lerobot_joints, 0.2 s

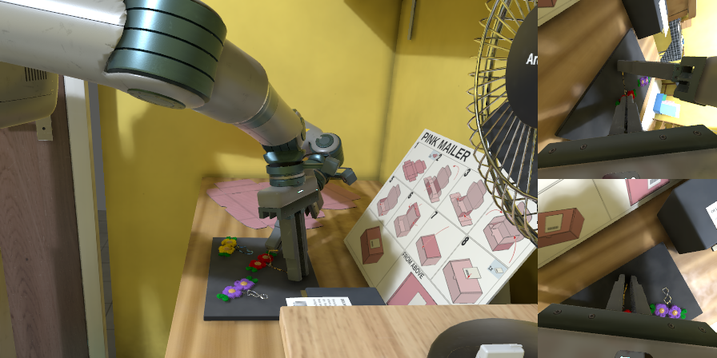R joints 84 4 -111 84 -106 72 111, 628 41 23, 19 -9 -98, -43 -90 0, 14. L joints 60 38 -81 77 -54 68 -3, 572 105 39, -33 -74 -59, -24 -54 81, 2. Torso joints 749. Base. Camera 677 -667 416, -15 94 -30, 98 17 5
{"right_j1.pos": 84.0, "right_j2.pos": 4.2, "right_j3.pos": -111.3, "right_j4.pos": 83.6, "right_j5.pos": -106.1, "right_j6.pos": 71.6, "right_j7.pos": 110.7, "right_grip.pos": 11, "left_j1.pos": 60.4, "left_j2.pos": 37.9, "left_j3.pos": -81.4, "left_j4.pos": 76.7, "left_j5.pos": -54.3, "left_j6.pos": 68.5, "left_j7.pos": -3.3, "left_grip.pos": 2, "t1.pos": 749.4, "forward.pos": 0.0, "left.pos": 0.0, "turn_left.pos": 0.0}

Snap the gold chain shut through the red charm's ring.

{"right_j1.pos": 83.9, "right_j2.pos": 4.5, "right_j3.pos": -110.8, "right_j4.pos": 83.2, "right_j5.pos": -105.2, "right_j6.pos": 71.3, "right_j7.pos": 109.8, "right_grip.pos": 11, "left_j1.pos": 60.4, "left_j2.pos": 37.9, "left_j3.pos": -81.4, "left_j4.pos": 76.7, "left_j5.pos": -54.3, "left_j6.pos": 68.5, "left_j7.pos": -3.3, "left_grip.pos": 0, "t1.pos": 749.4, "forward.pos": 0.0, "left.pos": 0.0, "turn_left.pos": 0.0}
